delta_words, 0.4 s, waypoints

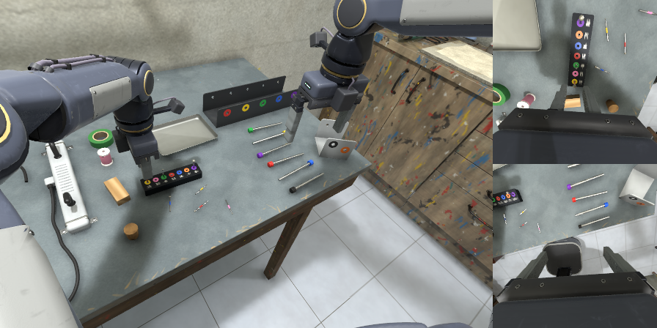R 184 323 423, 0 100 0, 92 0 39, 110. L -169 480 419, 0 100 0, 51 0 -86, 30. Camera 554, 10 72 69, 99 -14 0

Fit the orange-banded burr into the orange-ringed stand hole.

R right 0 L down 25 tipaway 0 close 13
